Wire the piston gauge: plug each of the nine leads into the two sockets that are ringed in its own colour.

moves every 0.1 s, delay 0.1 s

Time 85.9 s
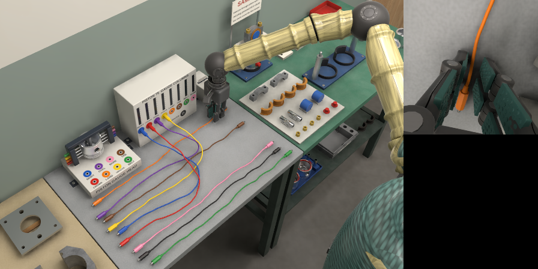C548 R515791533500600500431500573006e627687530

hold
hold
hold
R499483498500497500500
R497465496500491500500e506488496
R494451488500477500500e506488496
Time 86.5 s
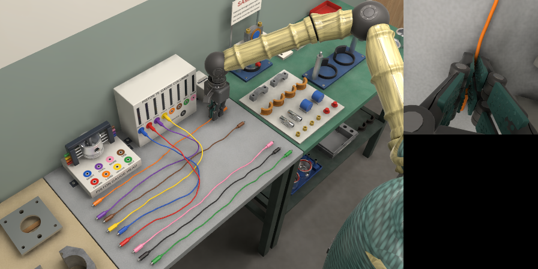C548 R515786533500600500429500570005e628685529

R491448481500462500500e502490496
R486453475500453499500e495492495
R482463470499450499500e487496495
R477475465499449499500e480500495
R472486461500450500500e473503495
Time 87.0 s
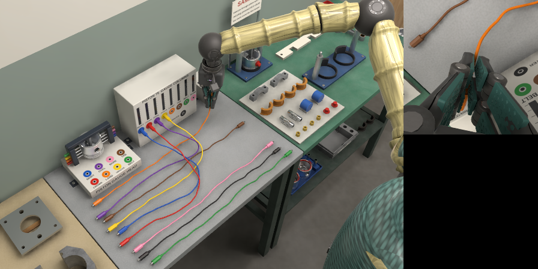C548 R508762520500600500400500499005e624681526

R467504462500453500500e466509495
R465520466499458500500e461516495
R471530482499473501500e469519498
R482530496500488501500e480517500
R492518501500496501500
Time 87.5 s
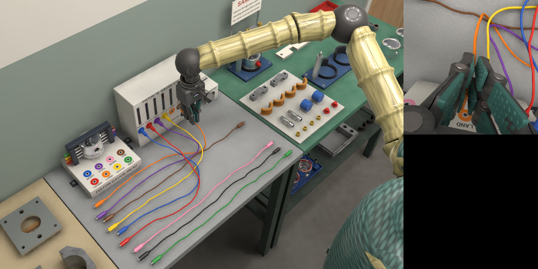C548 R491769505501600500425500434005e607689525

hold
R500499500
hold
hold
R497500501
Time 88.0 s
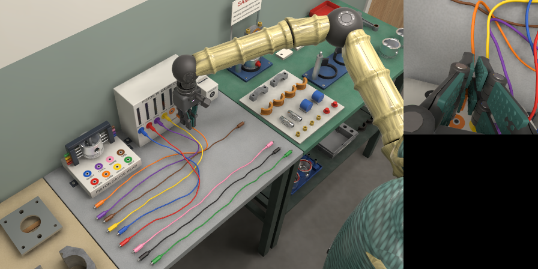C548 R490772506500600500426500432005e606689525

R495500502
R494500504
R494500506
R495500506
R495500504
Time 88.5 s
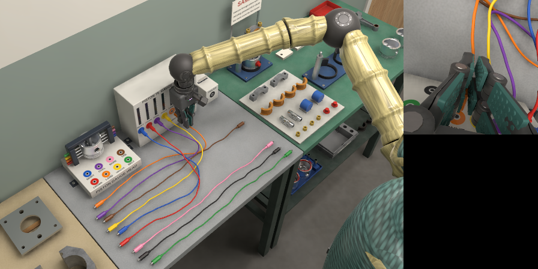C548 R487772508500600500426500432005e604690524

R496499504
R496499504
R496499505
R495499505
R494499506
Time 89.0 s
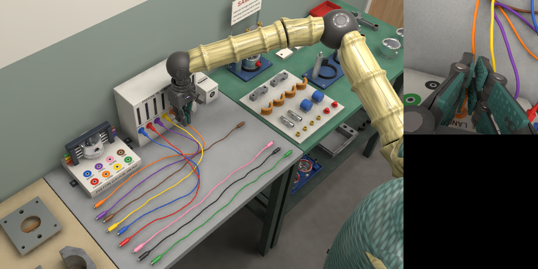C548 R486772510501600499426500432005e602690524

R493500507
R494500506e499503501
hold
hold
R498500502
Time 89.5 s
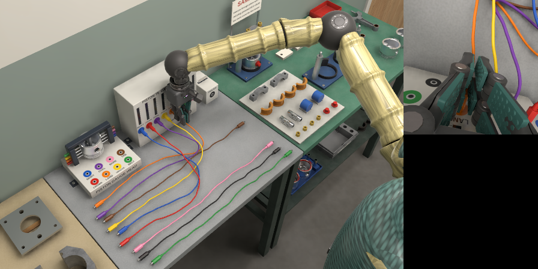C548 R485772510501600499426500432005e602691524

R500500501501500501514
R500499500
hold
hold
hold
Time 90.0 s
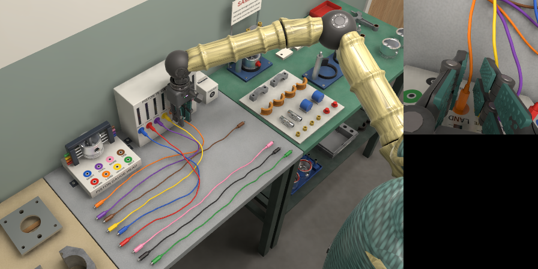C548 R485771511500600500426500432020e602691524

R501496499
R504491497
R513482492500502500500
R525476488500507500500e525484503
R542475484500517500500e539481506
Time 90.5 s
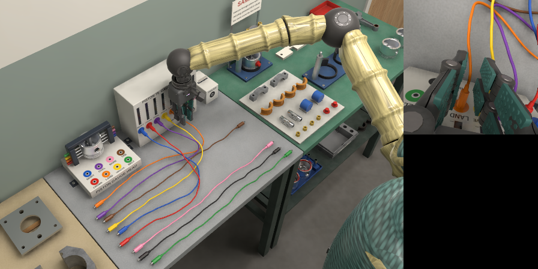C548 R489766508500600500425500434020e608686524

R556481480500527500500e549478506
R562488479500537500500e554478504
R563494479499543499500e553479501
R561499480499545499500e550482499
R559503481500545499500e548485498
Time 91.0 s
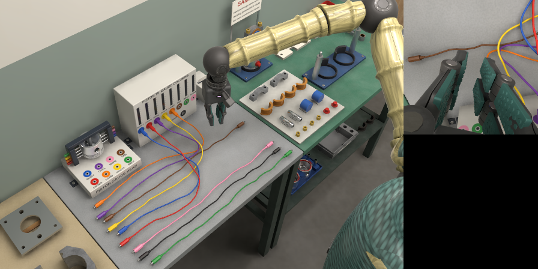C548 R519759497499600500400499491020e637674525

R560509480500545499500e547489497
R561514480499544499500e548492497
R558523482499540499500e543498498
R553532483500534499500e535504501
R538536487500522499500e520508503
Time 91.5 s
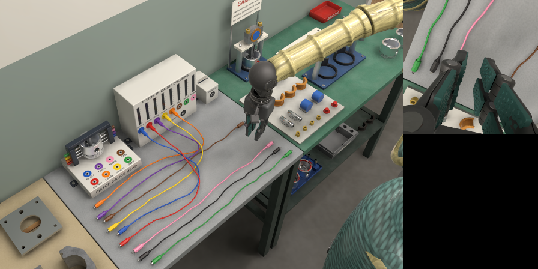C548 R551767486500600501424499565020e661672524

R521535493499511499500e505509505
R509524497e498507504
R503509499e498503502
R501500499e499500500
Re499500500
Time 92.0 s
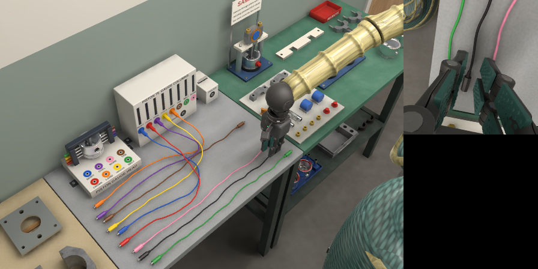C548 R560779483501600500435500576020e662675525

hold
hold
R499508500500499500500
R498516501500498500500
R499518502501498500500
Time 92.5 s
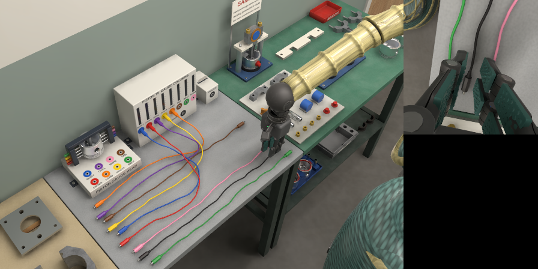C548 R560781483501600500434501575020e660675526

R499515501501498500500e494507504
R500513499500499500500
R500512499
R500509500
R500506500
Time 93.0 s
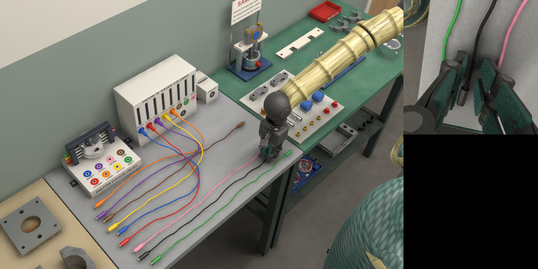C548 R560789483501600500433501574020e657678527

hold
hold
R500502499500500500490
R500502499500500500490
R500502499500500499490
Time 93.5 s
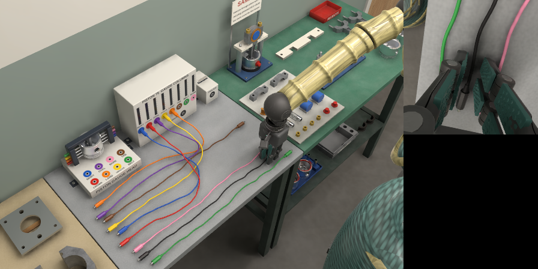C548 R560790483500600500433500574016e658678527

R499502500501500499490
R499502500501500500500
R500501500
hold
hold
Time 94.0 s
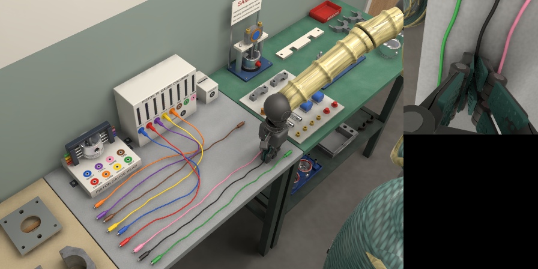C548 R560790483500600500433500574005e657678527

R497485501500498500500
R492469503500494500500e507492495
R479459508500484500500e500492496
R465459514500474500500e488494497
R454468520501464500500e475498500
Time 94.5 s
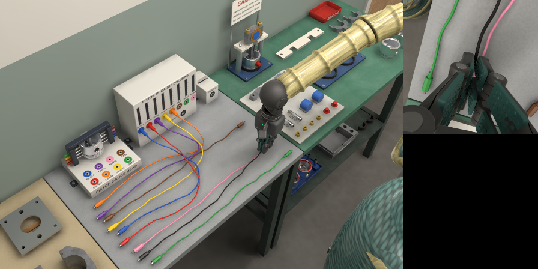C548 R551775487500600500417500556005e657675525

R449478522501458501500e467504502
R447488523502456501500e462508503
R447497524502455501500e461513504
R446504525502455501500e459516504
R446510526502456501500e457519504
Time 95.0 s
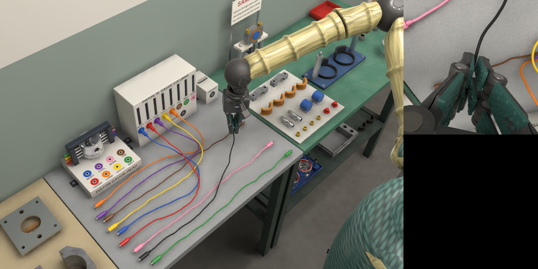C548 R522769501499600502403499477006e636680528

R449519526502461501500e458522503
R452526525502468501500e460524502
R463529521502479501500e468522502
R476527515502490501500e478518502
R488518508
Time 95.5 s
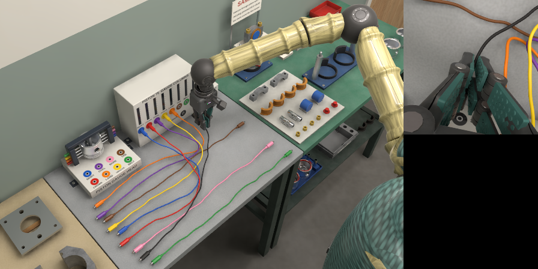C548 R501782513497600503426500433006e617691529

R496508502501499501500
hold
hold
R497500502500498500500
R494500503500496500500
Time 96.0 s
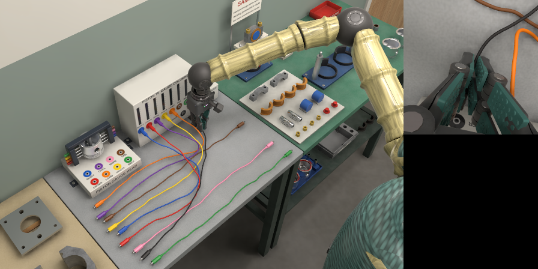C548 R499784514496600504427500431006e615692529

R494500504
R494499506
R495500505
R496500504
R496500504
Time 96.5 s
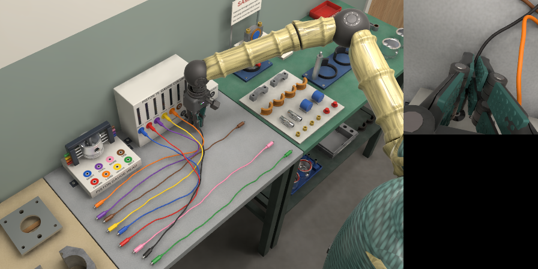C548 R496784517496600503429500430006e613693529

R496499504
R496499504
R495498504
R494498505
R493498506
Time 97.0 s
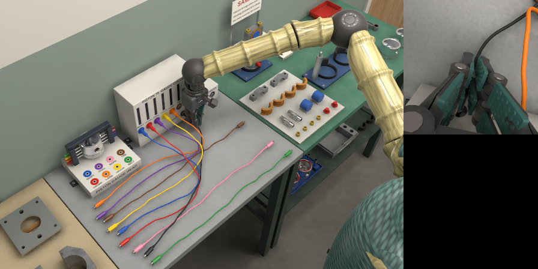C548 R495784519497600503429500430005e611693528

R495498505
hold
R496499504
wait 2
R498499502e503503502
R499499501501500501514e504502502
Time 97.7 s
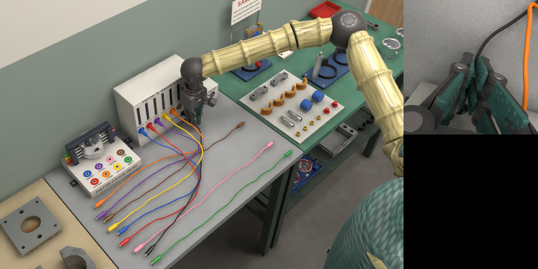C548 R494783519498600503429500430005e611694529

R500499500
hold
hold
R500499500
R501496499
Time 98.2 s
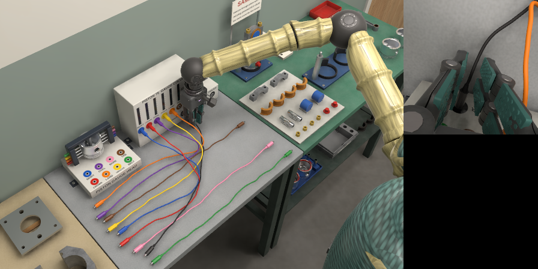C548 R494783519497600503429500430020e612694529

R503491497
R509480495500504501500
R516472494499511500500e518485500
R525471494499526500500e524481499
R532477494498541500500e529479498
